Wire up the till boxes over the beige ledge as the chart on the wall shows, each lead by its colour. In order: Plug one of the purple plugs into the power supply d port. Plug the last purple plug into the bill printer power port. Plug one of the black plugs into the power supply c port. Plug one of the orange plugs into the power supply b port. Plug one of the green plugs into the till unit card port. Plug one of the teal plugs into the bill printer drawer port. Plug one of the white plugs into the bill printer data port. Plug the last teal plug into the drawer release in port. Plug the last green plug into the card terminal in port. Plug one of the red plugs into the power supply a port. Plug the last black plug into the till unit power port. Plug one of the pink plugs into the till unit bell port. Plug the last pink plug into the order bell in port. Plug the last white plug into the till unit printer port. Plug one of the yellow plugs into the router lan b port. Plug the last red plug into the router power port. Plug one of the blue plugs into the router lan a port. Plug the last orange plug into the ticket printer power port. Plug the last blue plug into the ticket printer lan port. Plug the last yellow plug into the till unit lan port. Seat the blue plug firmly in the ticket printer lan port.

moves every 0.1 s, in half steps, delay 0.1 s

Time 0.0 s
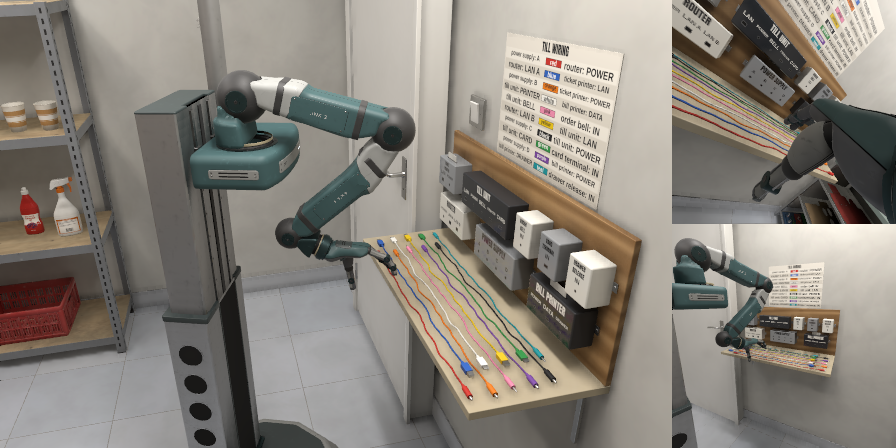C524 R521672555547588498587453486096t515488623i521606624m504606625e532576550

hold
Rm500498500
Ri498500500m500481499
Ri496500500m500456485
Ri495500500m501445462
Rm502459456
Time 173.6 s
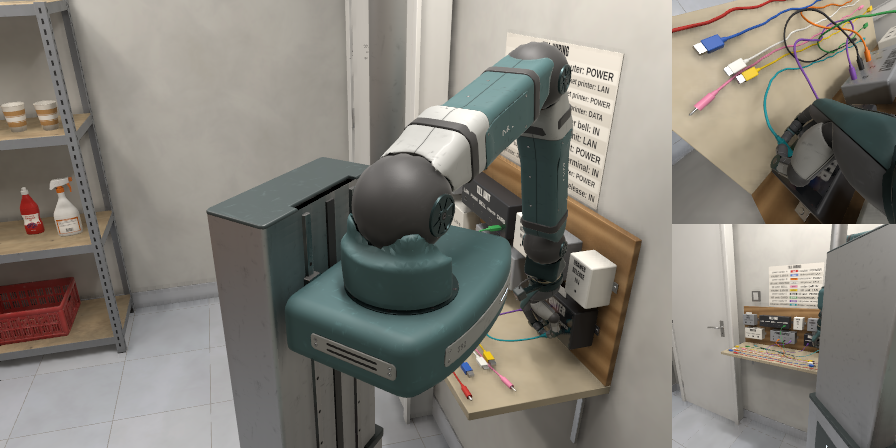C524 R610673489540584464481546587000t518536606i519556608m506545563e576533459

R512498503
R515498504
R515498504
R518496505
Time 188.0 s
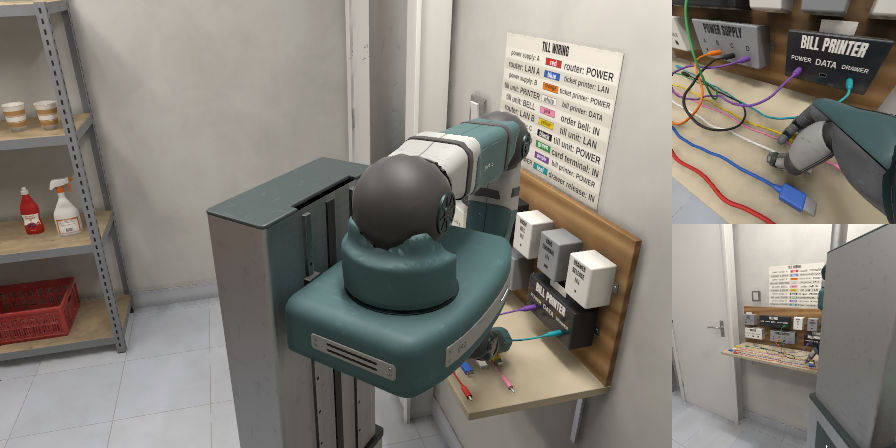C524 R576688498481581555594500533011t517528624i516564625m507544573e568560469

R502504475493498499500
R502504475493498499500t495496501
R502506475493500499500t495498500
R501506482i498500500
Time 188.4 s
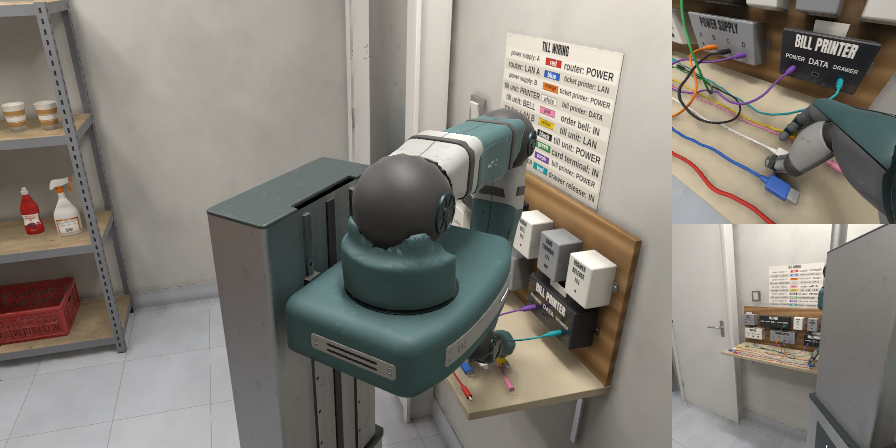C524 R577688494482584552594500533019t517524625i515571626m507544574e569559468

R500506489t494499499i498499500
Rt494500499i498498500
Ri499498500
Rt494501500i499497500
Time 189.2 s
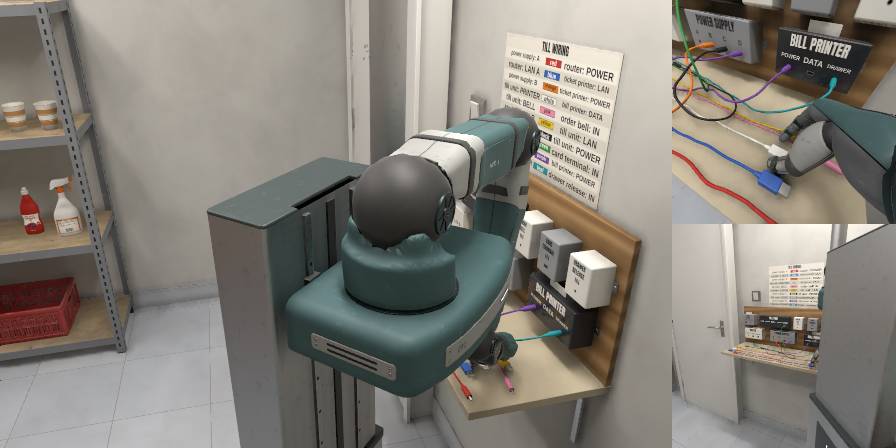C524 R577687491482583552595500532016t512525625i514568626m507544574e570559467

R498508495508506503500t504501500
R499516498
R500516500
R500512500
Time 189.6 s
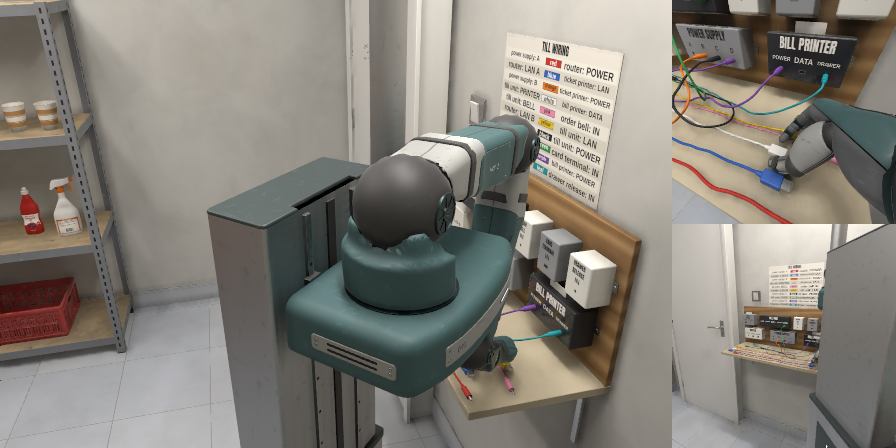C524 R576687491483579559596500527014t514526624i515567625m507544574e570562467

R499506498500500500500
hold
Rt499499500
Ri501500500
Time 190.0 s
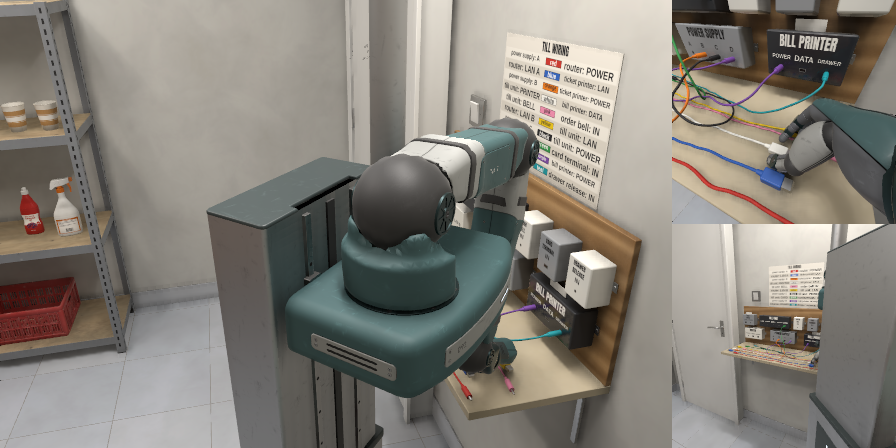C524 R576688491484579559596500527014t516527624i515568625m507544574e570563467

hold
Ri500500501
Rt498498501
hold
hold
Rt497498500
hold
hold
Ri499501500
hold
Rt496498500
hold
hold
Rt496497500i499502500
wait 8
Rt496497501i500503500
hold
hold
hold
R500506500t495496500i500499500
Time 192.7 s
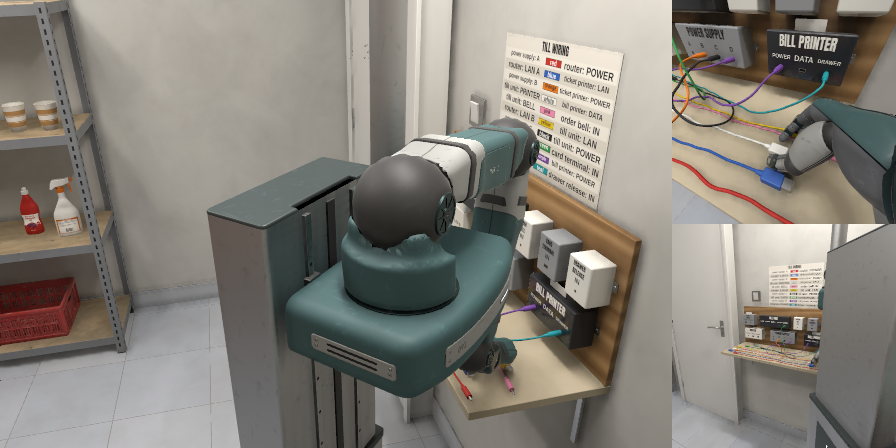C524 R576688491483579559596500527014t515527624i515569625m507544574e570563467

Ri500498500
hold
hold
Rt496495501
hold
hold
hold
Rt496494501
hold
hold
hold
hold
Rt496493500
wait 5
Rt497493501
hold
Rt497493502
hold
hold
hold
hold
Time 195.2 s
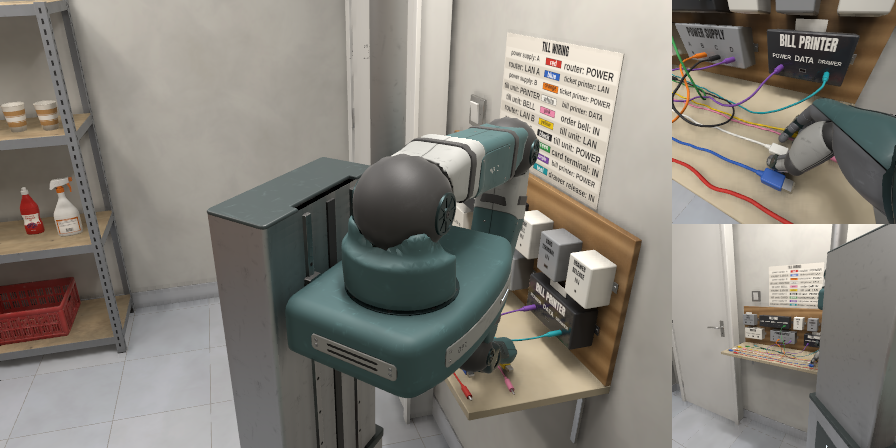C524 R576688491483579559596500527014t515526625i515567625m507544574e570563467

hold
R499506498497498499500
R500506500487490495500
R501504502476482491500t496493500
R502504504474478490500
R501502502474476490500
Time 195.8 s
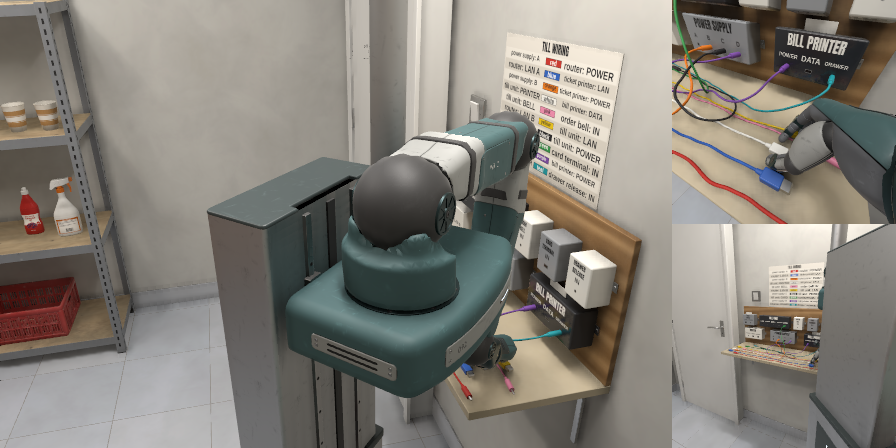C524 R576688491482584551594500533015t517526625i515567625m507544574e570559467

R498502501473474488500t493495500
R499502503475472487500t493497500
R499504503476472486500
R499504503478470486500t492499500
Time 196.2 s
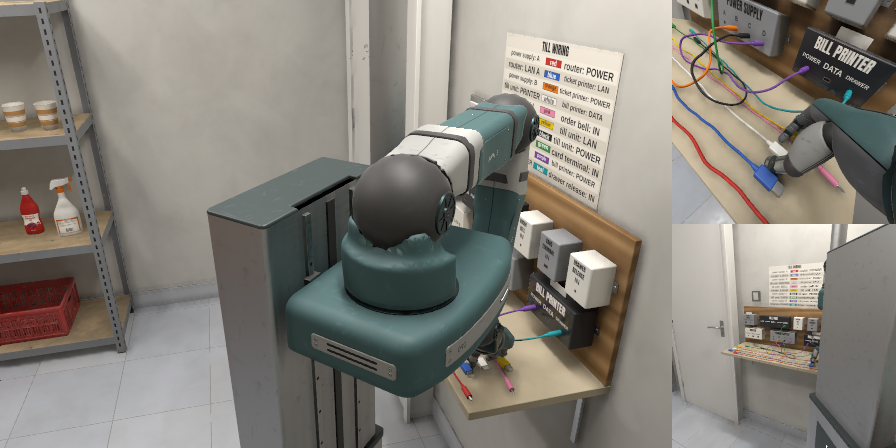C524 R576688492482593531587500550018t517523625i515567625m507544574e569553468

R498504501480470485500
R498504501482470484500t492501499
R498504501484468483500t492501499
R498504501484468483500t494502499
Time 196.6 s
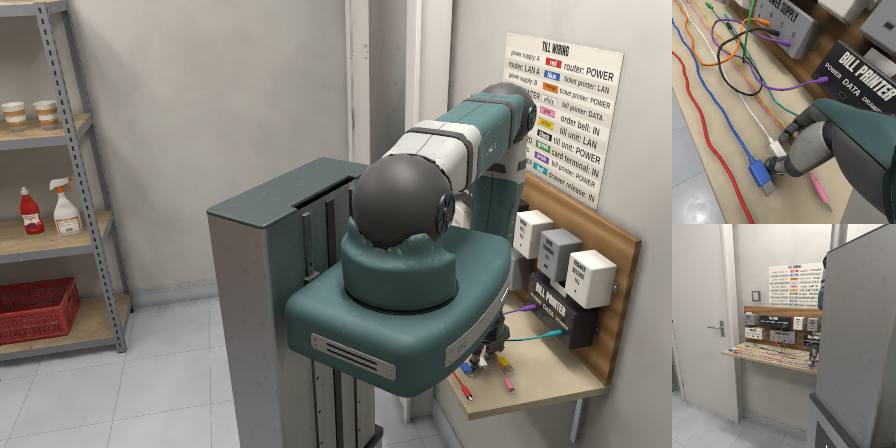C524 R576688492487598514574500567018t515523625i515567625m507544574e568549468

R496504502486468482500
R496504502488468483500t498501500
R496504502487468482500t499501500
R496504502487468482500t501505500i500496500
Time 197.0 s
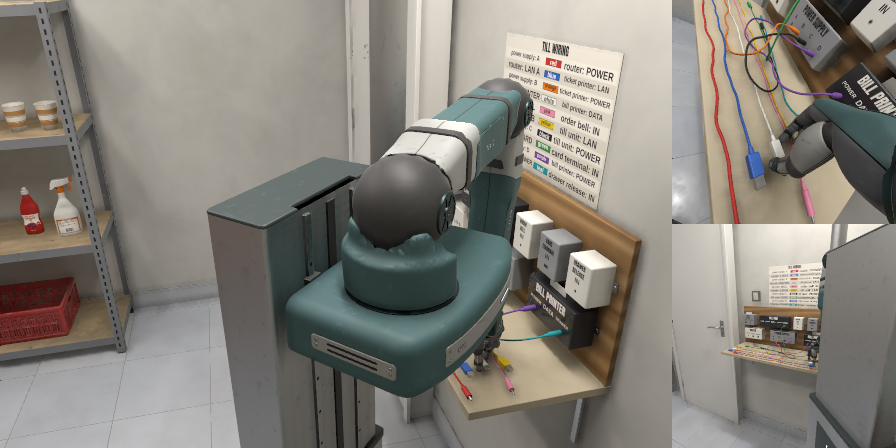C524 R576688492499600501555500584016t511525624i515567625m507544574e566547469

R495504502489468481500t503505500
R494504501491468480500t504505500i501495500
R493506499491470480500t503505500i501495500
R493506499491470480500t501501500i500498500
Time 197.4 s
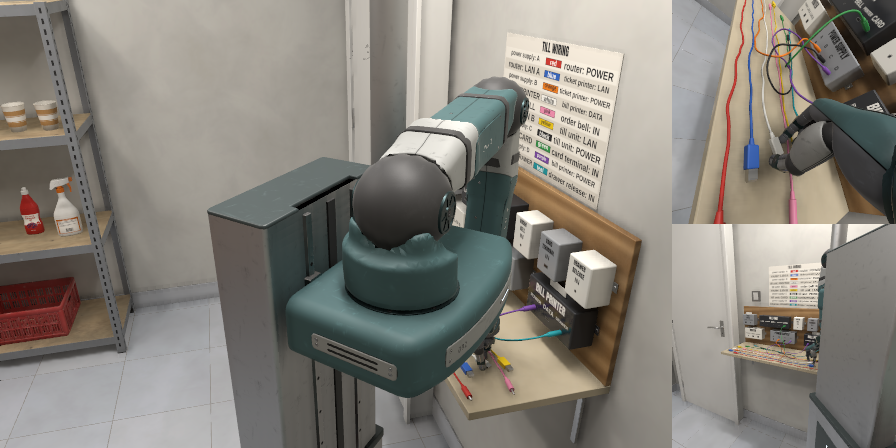C524 R576688492513599496536499593011t513529624i515565626m507544574e565547470

R493506499493470479500t500503499i501496499m500500498
R493506499495470478500m500500497
R492506497496470476500t500505499i501494499m500500497
R492506497496470476500i501495499m500500497
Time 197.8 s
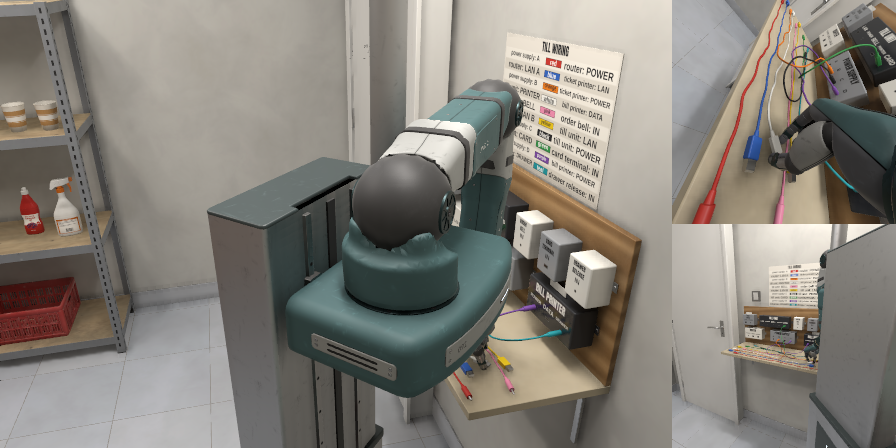C524 R576688492529596496515499599009t515530624i515564625m507544572e563548471

R492508497498472475500
R494508496499472474500
R493508494499474472500
R493508494500474471500t499503499m500500498
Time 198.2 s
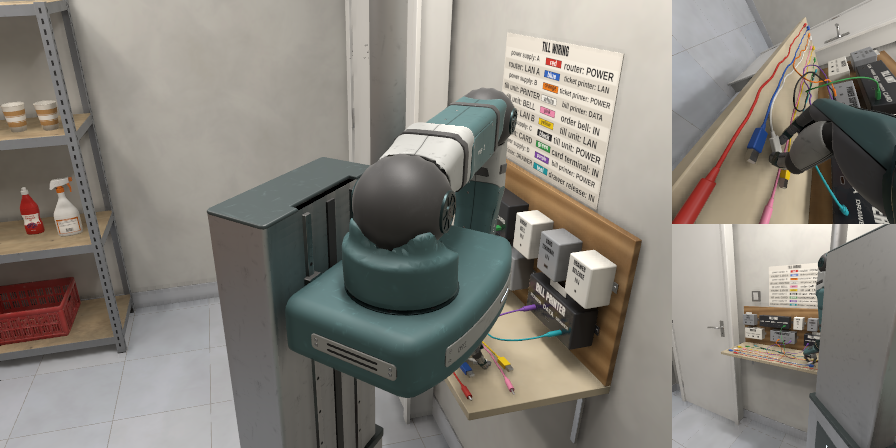C524 R575688492547588503494499600007t515531624i515563625m507544570e562552472

R493508494502476471500
R493508494505478472500
R494508496506480469500
R496508495508480468500
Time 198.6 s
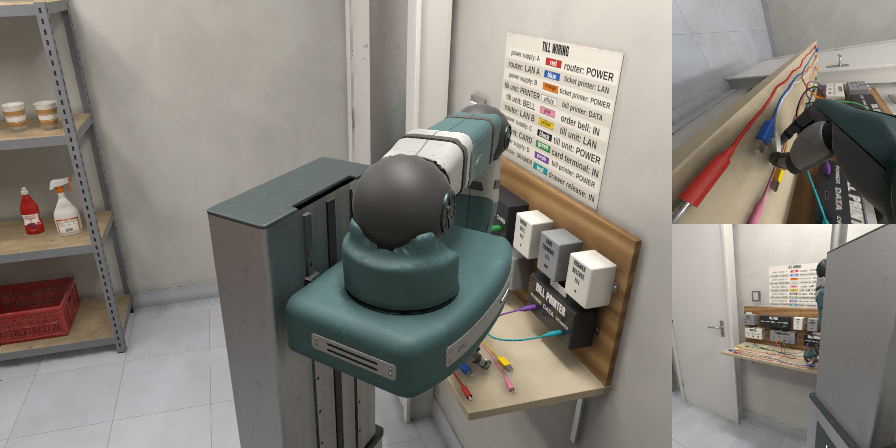C524 R575688492563576515477500597007t514532624i515563625m507544568e560559473

R496508495508482468500
R496508495509484470500
R497506497506490480500
hold
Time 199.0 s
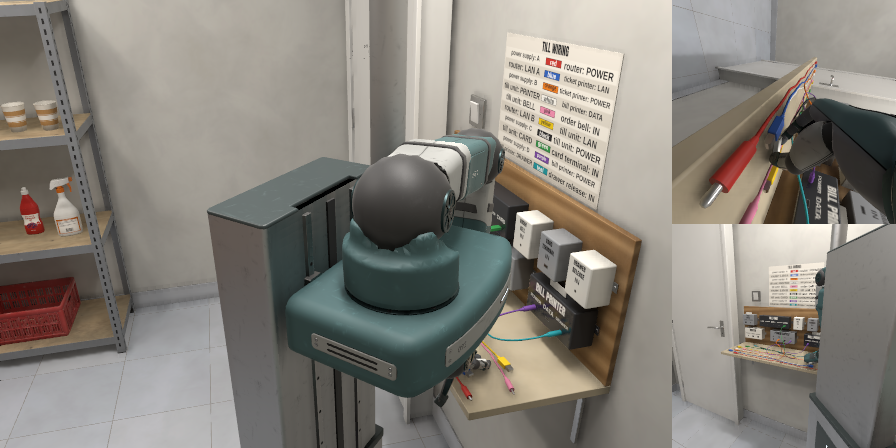C524 R575689492576559528465500594007t514531624i515562625m507544568e559570473

hold
hold
Rt499505499i501495499
Rt500512497i502488496
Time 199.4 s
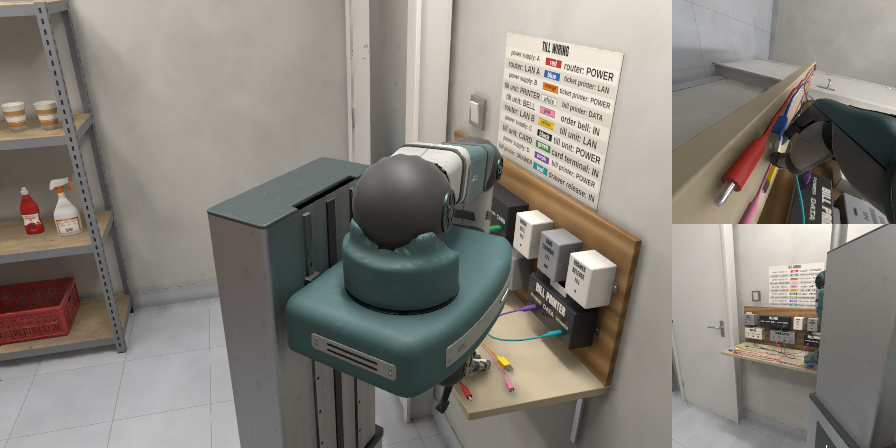C524 R575689491577556530463500593007t514532624i515562625m507544568e558572473

Rt501519494i503480493m500500499
R499498498t502521493i504478491m500500497
R499484498i504478491
R503466501t504521492m500500497
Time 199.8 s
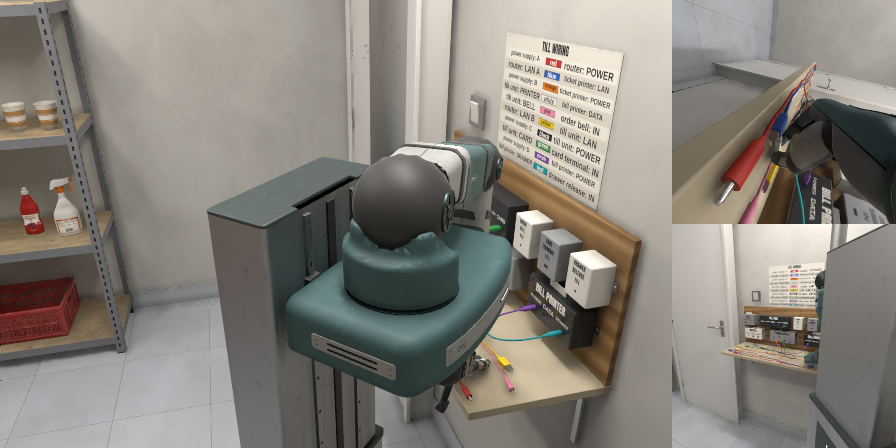C524 R575688491577556530463500593003t512534624i516559624m507544566e558571473

R510444507495500498500t505519494i503483494
R519428513492500497500t505512497i502490497m500501498
R528418518489500496500t504509497i501493498
R538420522486498493500
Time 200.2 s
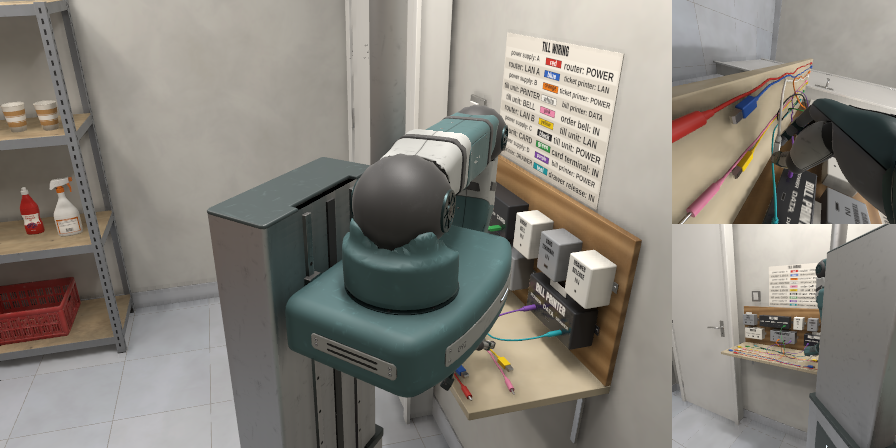C524 R577676493578556528463504593004t512533624i516559625m507545563e560559474

R552444529481496491500t503511496i501491497
R564474535478496490500t503510498i501492498
R569508533479498492500
R567530527484500494500t502511497i501491497
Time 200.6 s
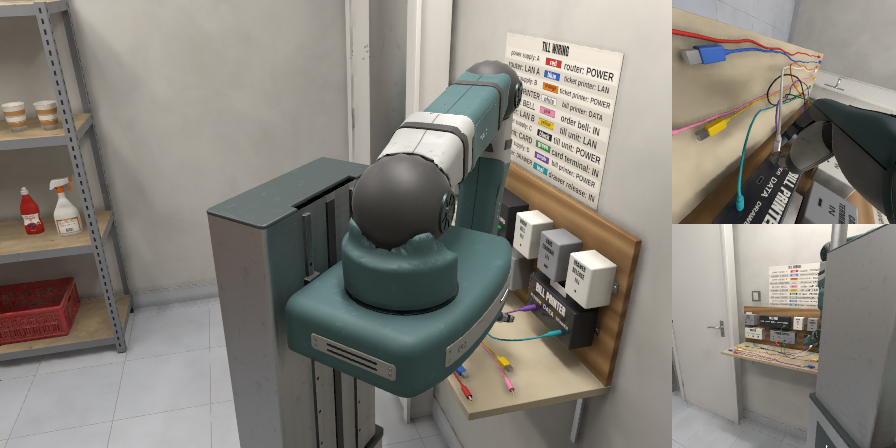C524 R589666500581554522462520590005t513532624i516560625m507545563e562541470

R556526517489502496500t502514496i502488496
R544510511496504500500t502516495i502486495
R524502505500504500500t503518494i503484494
R507500501t503511497i502491497
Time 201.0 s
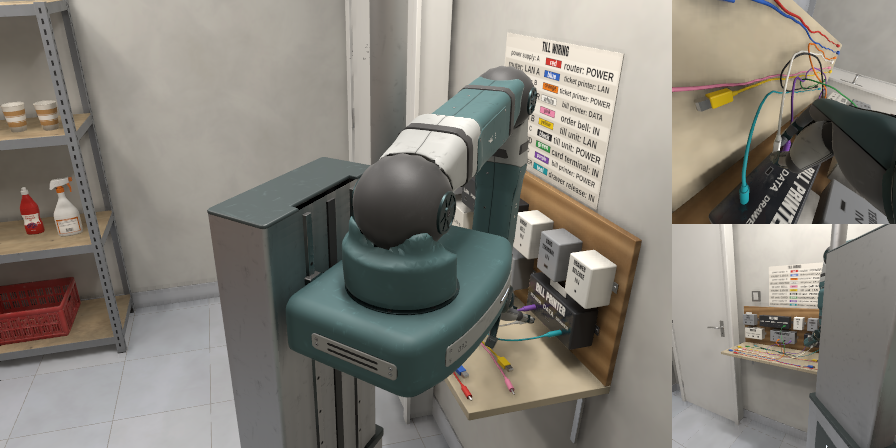C524 R600670504583554517464527589004t513533624i516559625m507545563e567543468

Rt502510497i501492497
hold
Rt502510497
R503498497
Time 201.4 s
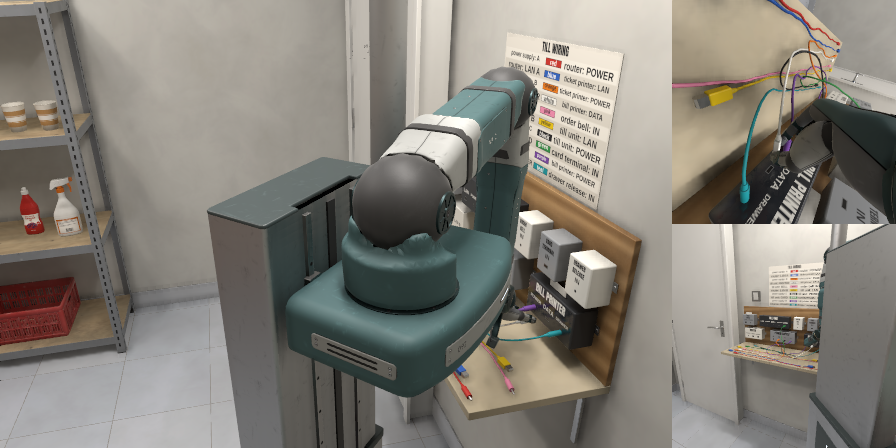C524 R601670504583553517464527590005t513533624i516560625m507545563e568543468

R512498492501504502500
R517498490500508504500
R516498493
R512498497
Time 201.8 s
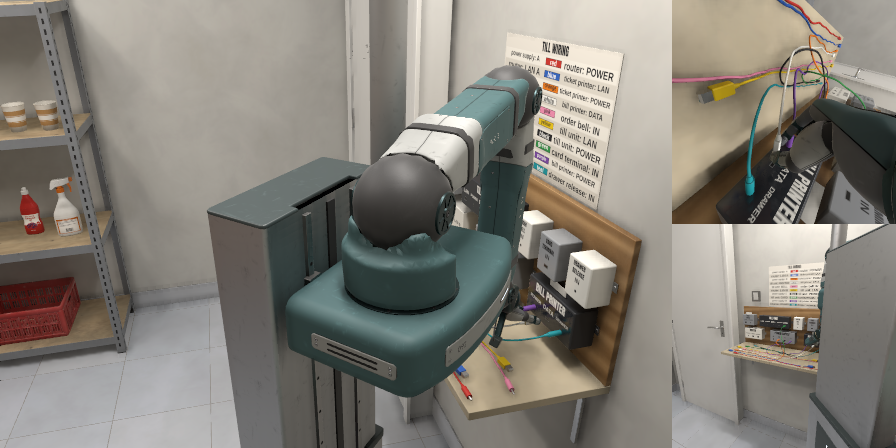C524 R603670502582555514467526591005t513533624i516560625m507545563e569542467

R509500500500502500500
R507500501
R507500501
R504500500504502498500
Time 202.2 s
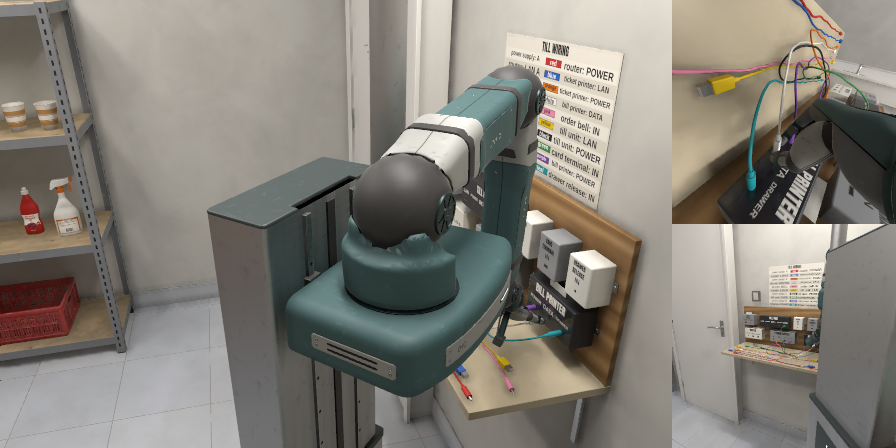C524 R605670502582555513468526591005t513533624i516560625m507545563e570542466

R502500499511502495500
R501500497516504493500
R500500496519504494500
R501500497521504493500
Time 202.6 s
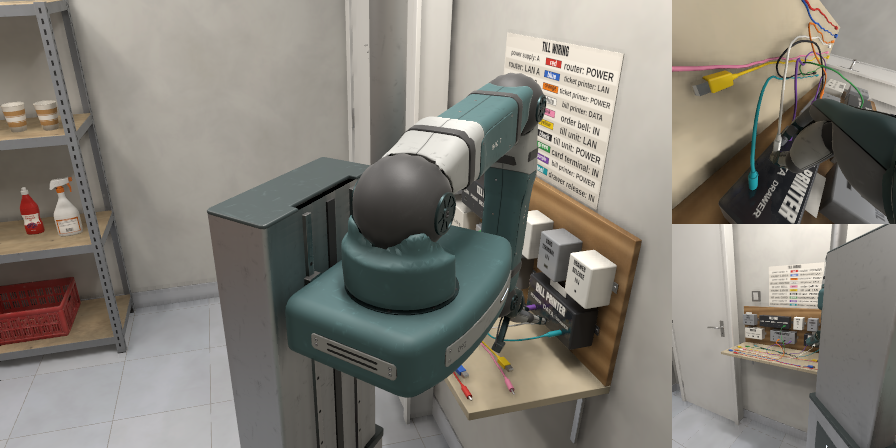C524 R606670502585550517471517594005t513533624i516560625m507545563e571547466

R499502498521504493500
R499500498521504493500
R501500497521504493500
R501502497517504495500
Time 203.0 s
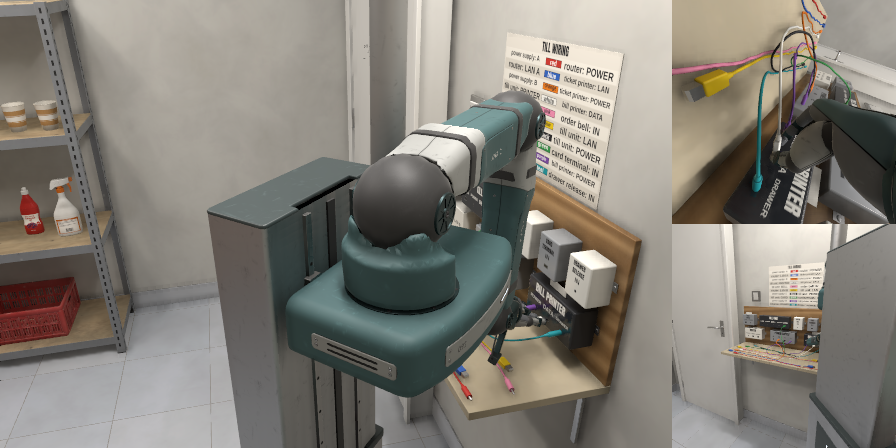C524 R606670502588543521475504597005t513533624i516560625m507545563e571554466

hold
hold
hold
R498498501500500500500
R496498500
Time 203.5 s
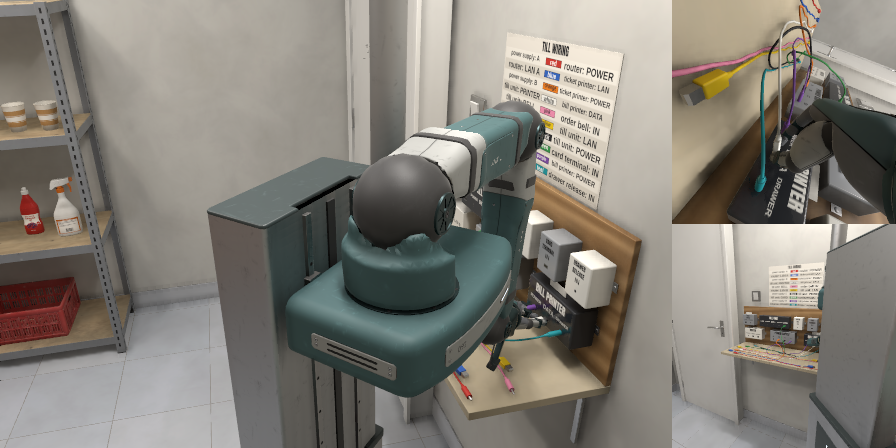C524 R606670502588541522475500597005t513533624i516560625m507545563e571556466

R489500496500498500500
R483500497496496500500
R483500501486494504500
R487500506476494506500
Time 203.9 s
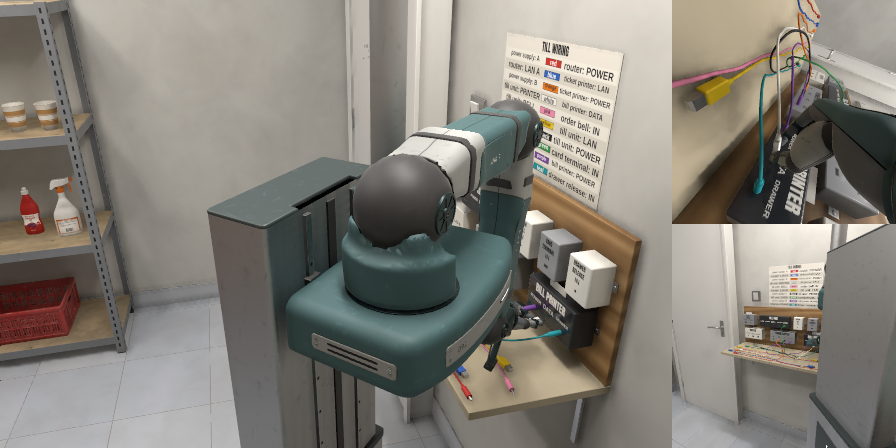C524 R604670501588542523474503596005t513533624i516560625m507545563e571555467

R491500509472492506500
R491498509472492506500t503512496i501490497
R491498509473492508500t503515495i502488496
R492498506478492505500
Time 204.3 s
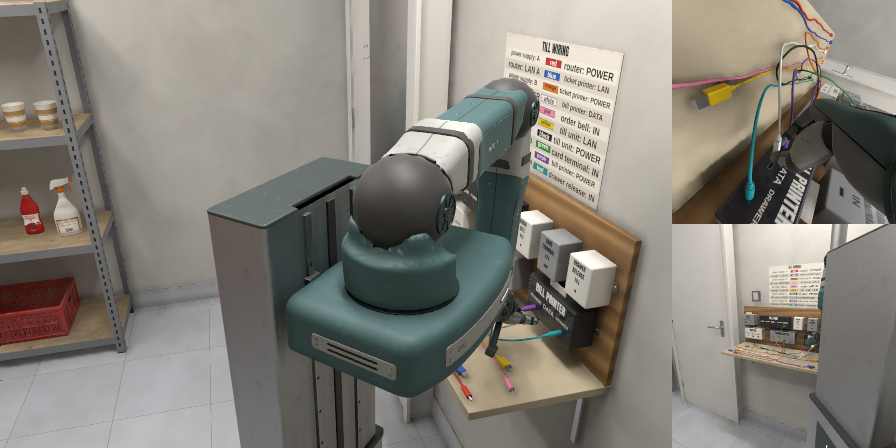C524 R601670503584550519467520592004t513533624i516560625m507545563e569547468

R495500502488496503500t503512496i502490497
R498500501t503509497i501492498
hold
hold
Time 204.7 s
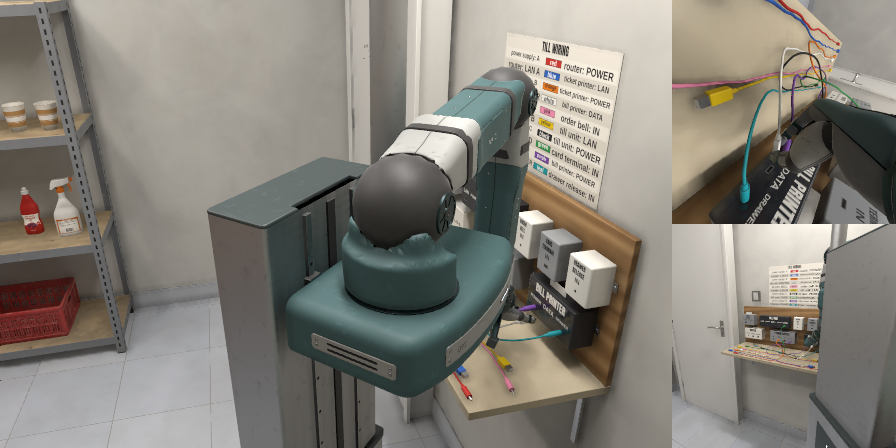C524 R601670503583553517464526590004t514533624i516561625m507545563e568543468

hold
R502500499
R509500496509506500500t501508498i501492498
R516500491515510500500i501493498
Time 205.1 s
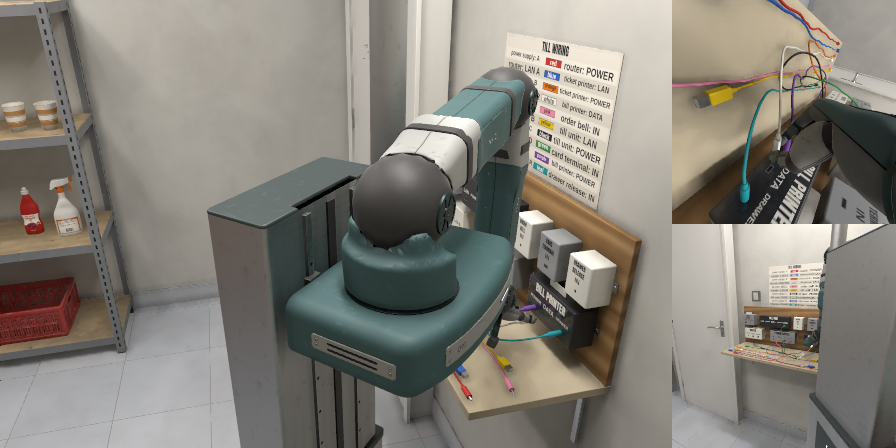C524 R601670503583553517465526590005t515533624i515561625m507545563e568543468

R517500490515510500500t501507498
R515500495511508500500i501494498
R508500499t501507498
hold
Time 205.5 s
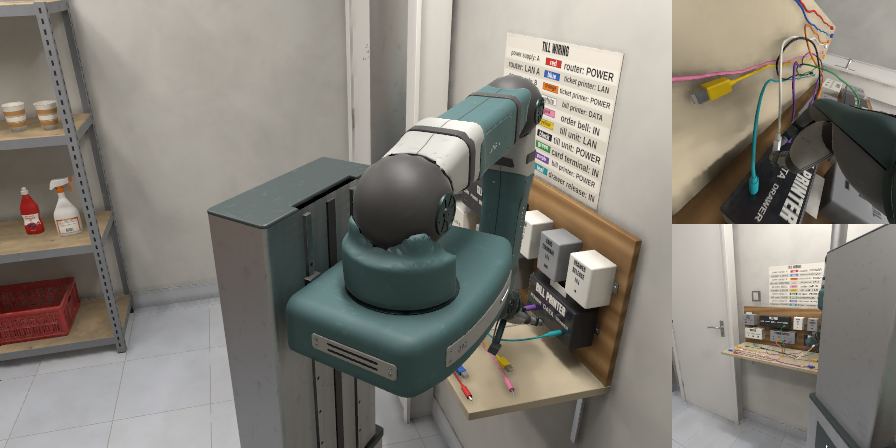C524 R604670502584552517471517594005t514533624i516561625m507545563e570546467

hold
R504500500501502502500
R509498500501504506500
R509498500500504504500
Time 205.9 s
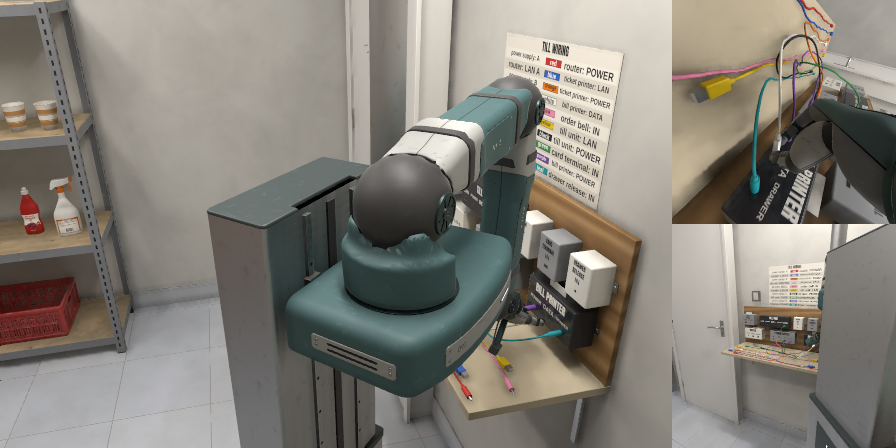C524 R605670502584553516472516595005t514533624i516561625m507545563e570546467

R507498501
R505498502
R505500502
R507500501500502500500
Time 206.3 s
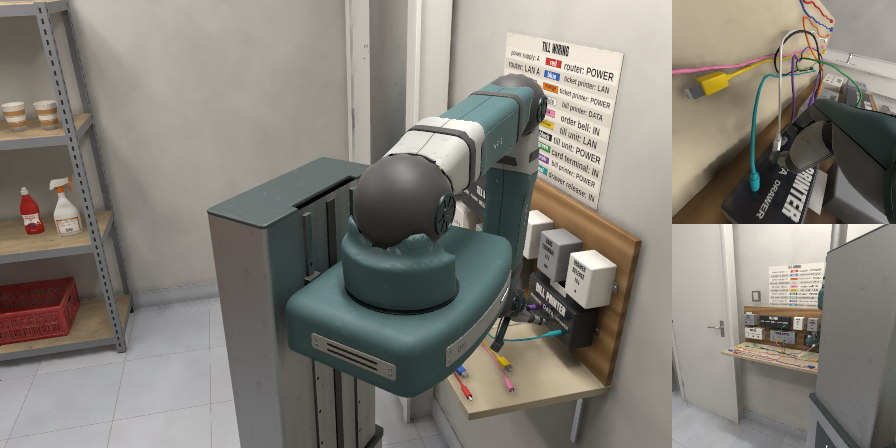C524 R606670502583554515473516595005t514533624i516561625m507545563e571545466

R506500499502502499500t500506498
R504500500510502498500t500507498
R504500500517504495500t500508498i501492498
R504500498523506492500t500510497i502491497
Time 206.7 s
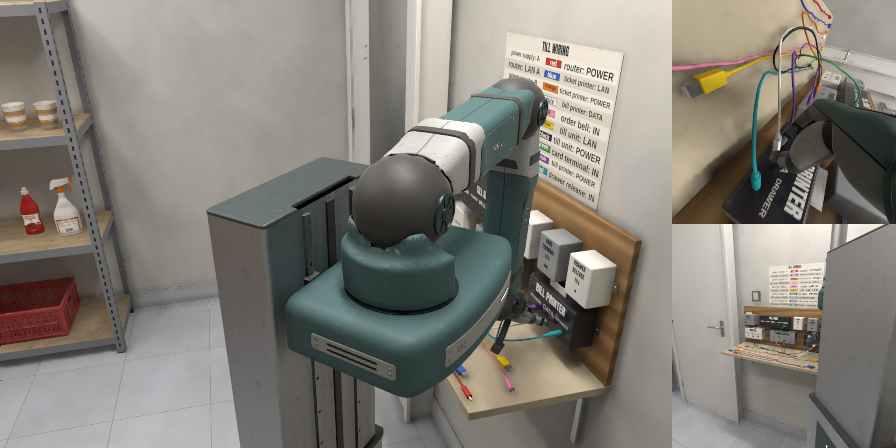C524 R607670502584552516475512596004t515533624i516560625m507545563e571547466

R504500498525506493500t500511497i502489497
R502502499524504494500t500512496i502488496
R502502499521504493500t501513496i502486495
R503502501515502495500t501513496
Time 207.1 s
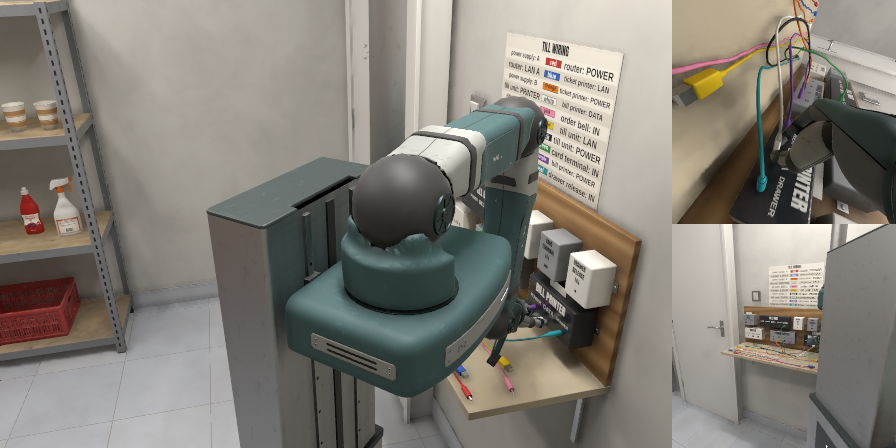C524 R608670502587545521478497598003t514535623i516560625m507545563e572554466

R503500501
hold
hold
R504498500493500505500t501517494i502483493
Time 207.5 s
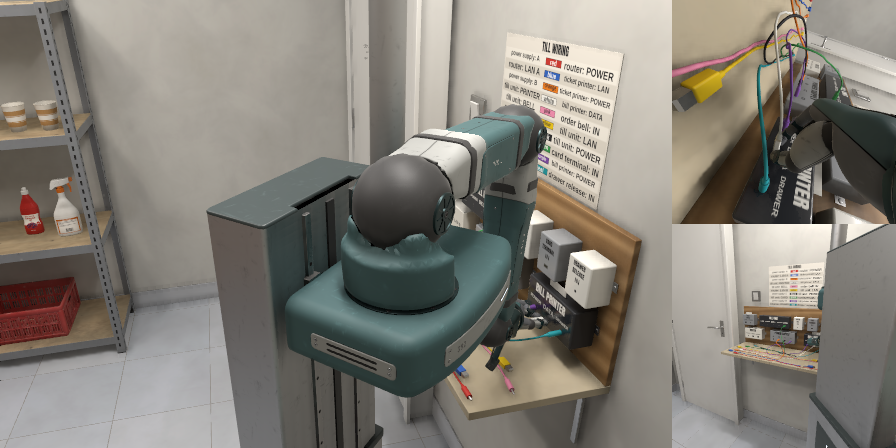C524 R608670502587543522479492597003t514535623i517560625m507545563e572557466

R505496502488502512500t503528487i504472486m499500501
R507496501487502515500t504534483i506466482
R507496501489502514500i506466481
R508498503493502510500t505533483m500500499
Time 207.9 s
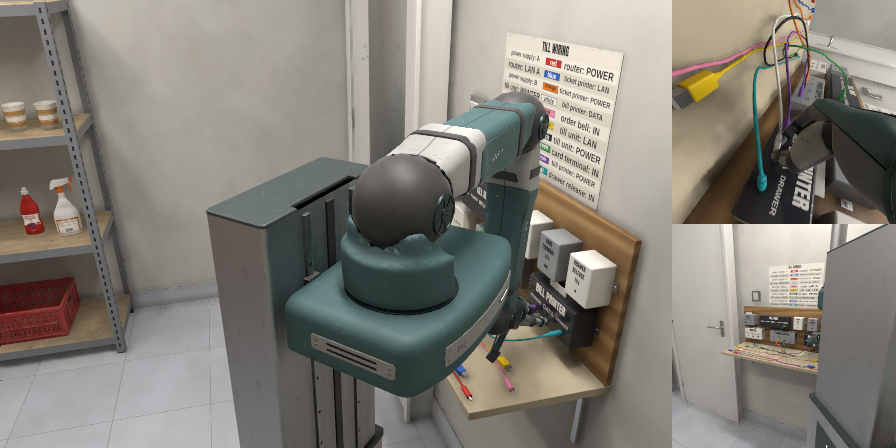C524 R608670502584552518480499598001t513536623i517560625m506545564e572552466

R512500501497502503500t506533483
R514500502
R515502504
R517502503
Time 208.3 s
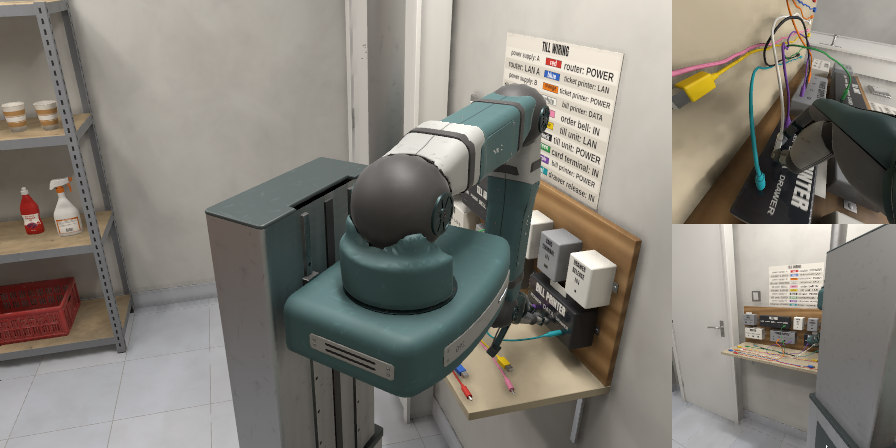C524 R608669502583554516481500598001t513536623i517560625m506545563e572549465

R519504504500502500500
hold
hold
hold
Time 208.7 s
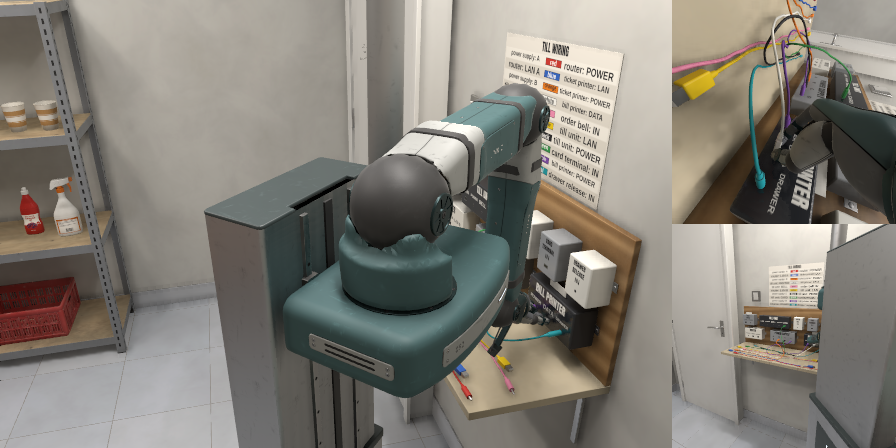C524 R609669502583554515481500598001t514537623i517560625m506545563e573549465

R515506504505502496500
R515506504512502492500
R514508502516502491500
R516508502516502491500
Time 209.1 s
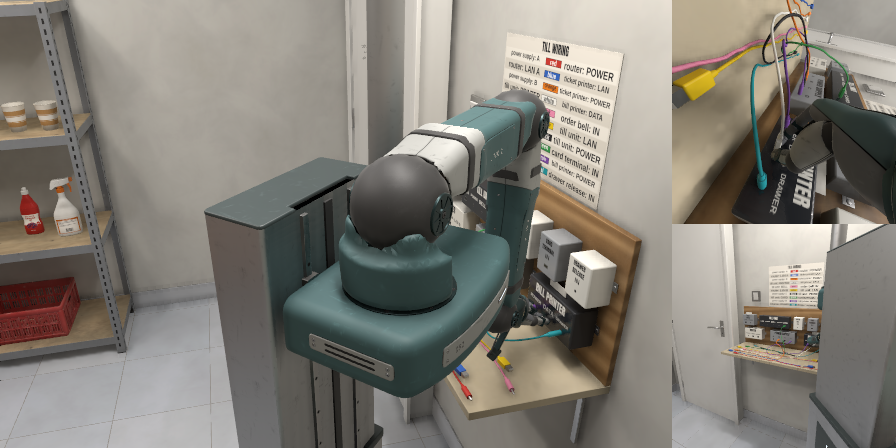C524 R609670502584551518482496598001t514537623i517560625m506545563e573551465

R517506503511502495500
hold
R514502502
hold
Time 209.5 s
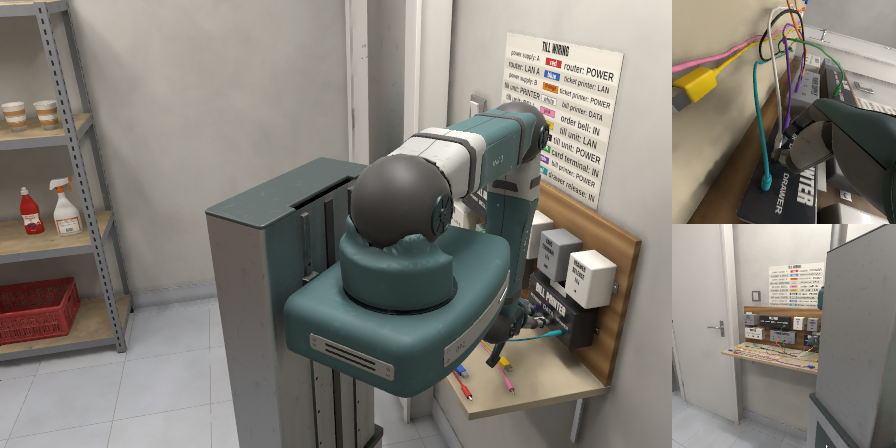C524 R609670502586547520482490598001t514537623i517560625m506545563e573556465

hold
R507500501t503517493i503481492
R503500501500500500500t500499500i500499500
Rt500498500i500502500
Rt500498500i499502500
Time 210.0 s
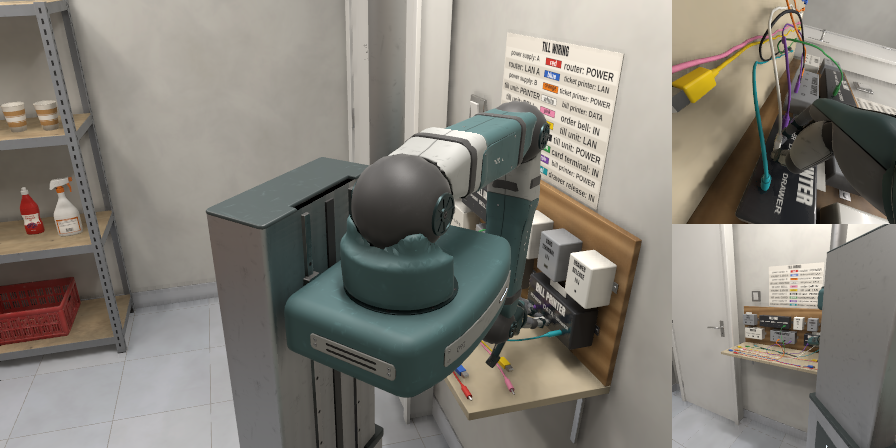C524 R609670502586547520482490598002t514536623i518561625m506545563e573556465

R502500499t500499500
R500500500498500501500
R490498498495498502500
R477498497490496507500
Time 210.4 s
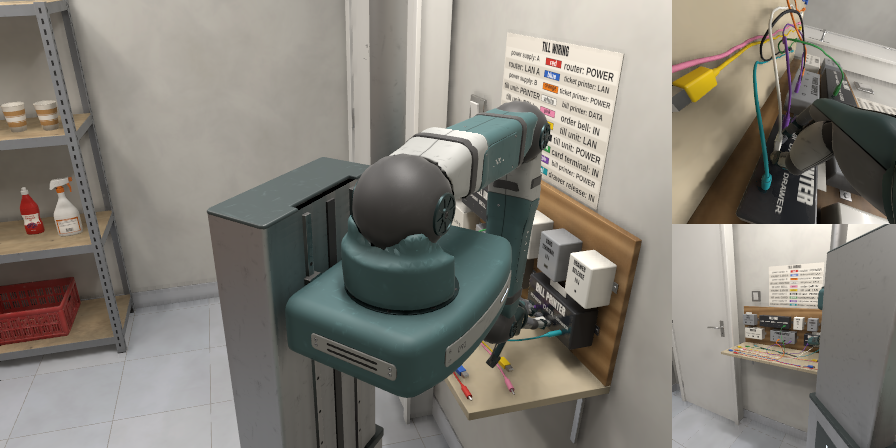C524 R609670502585548520482491598005t514534623i517563625m506545563e573556465

R470498496487496510500
R472498495486496508500
R483498497492496506500
R493500499
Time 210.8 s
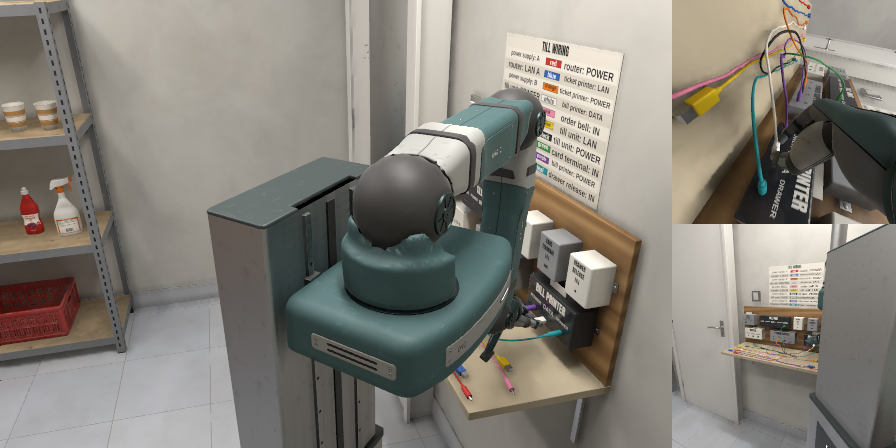C524 R603670501582555518479499598006t514533623i517563625m506545563e571550467

Rt500498500m500499502
R500500500500500500500i499500500m500499505
Rt501497501m500498507
Rt502499501m500500510
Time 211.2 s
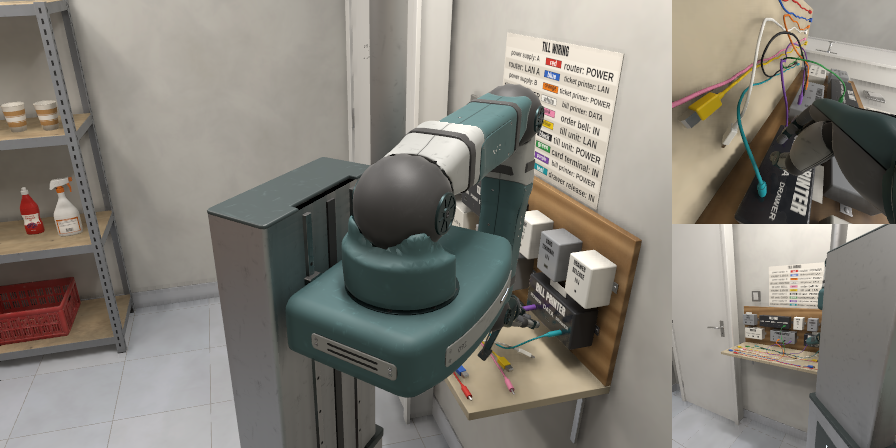C524 R603670501581555518479499598007t514532623i516563625m506544565e570549467

Rt501502501i499497500m500500507
R500500500
Rt500503500i500496500
Rt500504500i500496500
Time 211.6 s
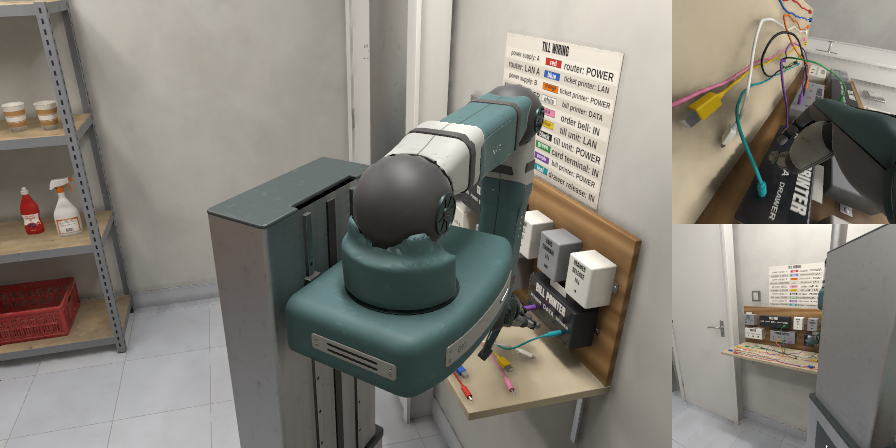C524 R603670501581555518479499598004t515533624i515561625m506543574e570549467

Ri500496500
R500500500t500503500i500496500
Rt500503500i501495500
Rt500503500i501495500
